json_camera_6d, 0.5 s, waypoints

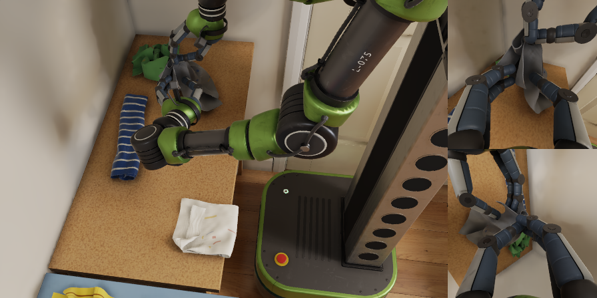R -111 -222 1036, -63 48 61, -78 -44 -45, 0, tips 0 -5 145, 12 -2 146, -12 7 148. L -116 -165 1073, -16 -67 72, 99 -15 7, 22, tips 0 20 146, 12 -19 147, -12 -19 147. Base. Camera 1697, -3 -57 -82
{"right": {"position": [-0.111, -0.222, 1.036], "rotation": [-0.057, 0.756, -0.652, -0.778, -0.443, -0.445], "gripper": 0.000, "thumb": [0.000, -0.005, 0.145], "index": [0.012, -0.002, 0.146], "middle": [-0.012, 0.007, 0.148]}, "left": {"position": [-0.116, -0.165, 1.073], "rotation": [-0.062, -0.725, -0.686, 0.985, -0.155, 0.075], "gripper": 0.022, "thumb": [0.000, 0.020, 0.146], "index": [0.012, -0.019, 0.147], "middle": [-0.012, -0.019, 0.147]}, "base": [0.000, 0.000, 0.000]}

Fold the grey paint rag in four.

{"right": {"position": [-0.111, -0.223, 1.036], "rotation": [-0.057, 0.756, -0.652, -0.778, -0.443, -0.445], "gripper": 0.000, "thumb": [0.000, 0.016, 0.133], "index": [0.012, -0.016, 0.138], "middle": [-0.012, -0.012, 0.138]}, "left": {"position": [-0.123, -0.162, 1.071], "rotation": [-0.041, -0.727, -0.685, 0.997, -0.070, 0.015], "gripper": 0.004, "thumb": [0.000, 0.010, 0.146], "index": [0.012, -0.010, 0.147], "middle": [-0.012, -0.010, 0.147]}, "base": [0.000, 0.000, 0.000]}
